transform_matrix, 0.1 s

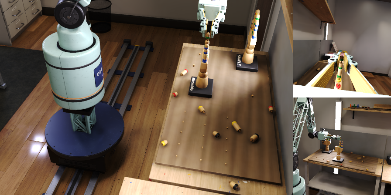R 682 -183 295, 0 -100 -2, -100 0 0, 15. Base. Camera 690 -1370 917, -16 75 -64, 98 21 0
matrix: -0.001 -1.000 0.000 0.682 -0.018 0.000 -1.000 -0.183 1.000 -0.001 -0.018 0.295; gripper: 0.015
base: 0.000 0.000 0.000

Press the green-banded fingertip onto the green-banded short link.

matrix: 0.001 -1.000 -0.001 0.682 -0.021 0.001 -1.000 -0.183 1.000 0.001 -0.021 0.292; gripper: 0.000
